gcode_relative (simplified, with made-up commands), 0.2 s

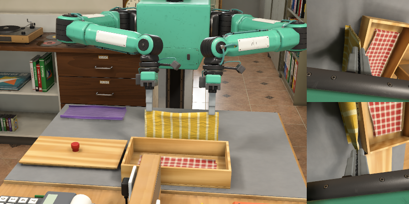R 690 -30 159, 30 3 -95, 95 2 30, 2. L 691 177 157, 30 1 -95, 95 1 30, 2. Base. Camera 2014 151 711, -92 -12 -37, -12 99 0

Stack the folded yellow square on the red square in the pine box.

T1 G91 G1 X47.9 Y0.9 Z-11.7 A-0.2 B-5.1 C-0.1 S0.0
T2 G91 G1 X47.5 Y0.7 Z-12.6 A-0.2 B-5.2 C0.1 S0.0
